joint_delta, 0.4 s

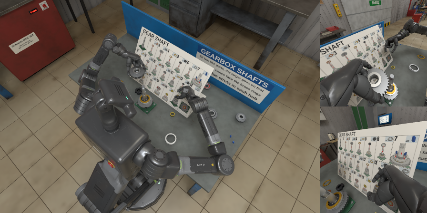R joints 62 45 -56 115 71 -52 62, 462 -24 971, -20 69 -70, 96 27 -1, 18, tips 15 24 124, 15 70 125, 6 44 74, -10 40 66, -22 39 59. L joints 45 51 -2 116 97 -98 25, 385 232 1052, -26 -42 -87, -85 53 0, 59, tips 14 4 125, 14 -96 126, 6 -45 63, -10 -42 56, -22 -42 51. Torso joints 254. Base. Camera -97 -366 1924, 38 33 -86, 65 -76 -1

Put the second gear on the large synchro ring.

R500500500500499500500501t500500500i500500500m500500500r500500500l500501500 L525440428570495515548485t504454498i504546497m500500500r500501501l501500500 B500500500
